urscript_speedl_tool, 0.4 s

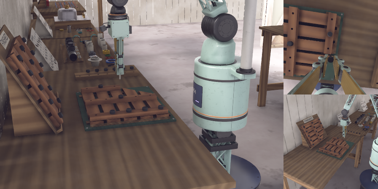R -112 492 1787, 0 100 2, -23 -2 97, 20. Base. Camera 613, 0 33 94, 100 1 0

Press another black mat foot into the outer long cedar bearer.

speedl(in_tool([0.100, -0.221, 0.001, 0.00, 0.00, 0.00]), a=5)
rq_move(255)
set_base([0.000, 0.000, 0.000])
